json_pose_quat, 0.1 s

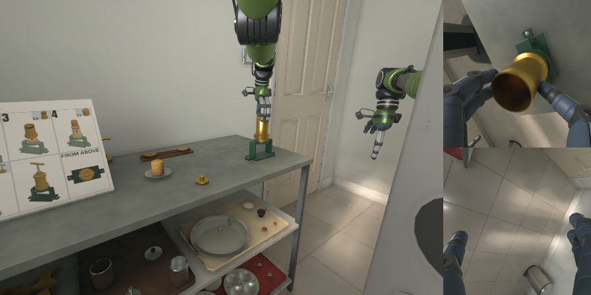R 445 -428 873, 39 -22 -89, 74 -51 45, 126, tips 0 -75 146, 12 74 147, -12 74 147. L 624 -47 945, -36 5 -93, 92 -12 -36, 48, tips 0 34 145, 12 -31 146, -12 -31 147. Base. Camera -187 296 1093, 93 -19 -30, -20 -98 0
{"right": {"position": [0.445, -0.428, 0.873], "rotation": [0.195, 0.859, 0.457, 0.123], "gripper": 0.126, "thumb": [0.000, -0.075, 0.146], "index": [0.012, 0.074, 0.147], "middle": [-0.012, 0.074, 0.147]}, "left": {"position": [0.624, -0.047, 0.945], "rotation": [0.140, -0.739, -0.648, 0.119], "gripper": 0.048, "thumb": [0.000, 0.034, 0.145], "index": [0.012, -0.031, 0.146], "middle": [-0.012, -0.031, 0.147]}, "base": [0.000, 0.000, 0.000]}

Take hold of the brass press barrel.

{"right": {"rotation": [0.196, 0.859, 0.457, 0.123]}, "left": {"position": [0.624, -0.049, 0.945], "rotation": [0.140, -0.763, -0.620, 0.118], "gripper": 0.051, "thumb": [0.000, 0.036, 0.145], "index": [0.012, -0.033, 0.146], "middle": [-0.012, -0.033, 0.147]}}
